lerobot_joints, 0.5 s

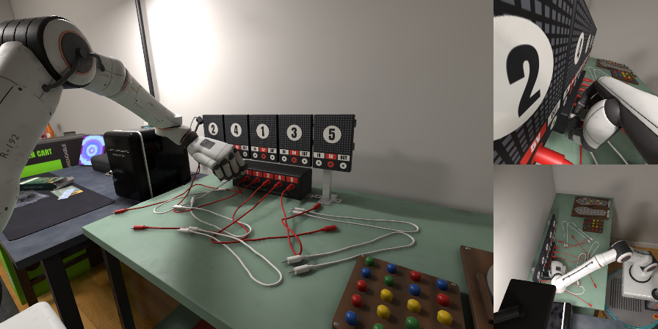R joints -29 37 81 -81 91 120, 735 123 819, 42 -14 -90, -1 -99 15, 0, tips 22 54 155, 26 79 157, 9 64 89, -14 61 80, -31 59 72. Torso joints 328. Base. Camera 125 -385 1097, 77 58 -28, 59 -81 -6
{"j1.pos": -28.7, "j2.pos": 37.0, "j3.pos": 80.9, "j4.pos": -80.7, "j5.pos": 90.7, "j6.pos": 119.7, "grip.pos": 0, "thumb_x.pos": 22.4, "thumb_y.pos": 53.8, "thumb_z.pos": 154.6, "index_x.pos": 26.2, "index_y.pos": 78.8, "index_z.pos": 157.4, "middle_x.pos": 9.4, "middle_y.pos": 63.7, "middle_z.pos": 89.4, "ring_x.pos": -14.2, "ring_y.pos": 61.0, "ring_z.pos": 79.8, "little_x.pos": -31.0, "little_y.pos": 59.0, "little_z.pos": 72.4, "t1.pos": 327.9, "forward.pos": 0.0, "left.pos": 0.0, "turn_left.pos": 0.0}

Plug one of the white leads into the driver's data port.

{"j1.pos": -28.7, "j2.pos": 37.3, "j3.pos": 80.2, "j4.pos": -80.8, "j5.pos": 90.5, "j6.pos": 119.5, "grip.pos": 0, "thumb_x.pos": 29.0, "thumb_y.pos": 80.4, "thumb_z.pos": 138.5, "index_x.pos": 31.9, "index_y.pos": 51.7, "index_z.pos": 138.2, "middle_x.pos": 9.4, "middle_y.pos": 63.8, "middle_z.pos": 89.3, "ring_x.pos": -14.1, "ring_y.pos": 61.2, "ring_z.pos": 79.9, "little_x.pos": -30.4, "little_y.pos": 59.0, "little_z.pos": 72.3, "t1.pos": 328.0, "forward.pos": 0.3, "left.pos": 0.0, "turn_left.pos": 0.0}
